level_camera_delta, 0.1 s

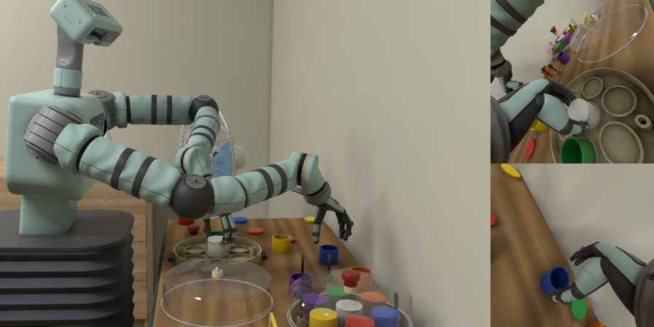R 213 410 1270, 0 100 0, 88 0 48, 66, tips 13 0 105, 18 78 105, 3 78 105. L -61 423 1289, 1 100 0, -77 0 64, 42, tips 13 -11 104, 18 -65 105, 3 -65 105. Base. Camera 1330, 0 18 98, 100 -2 0

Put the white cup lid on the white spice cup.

R500500500t500500500i500500500m500500500 L500502499500500500485t501486498i499509498m500505499 B500500500
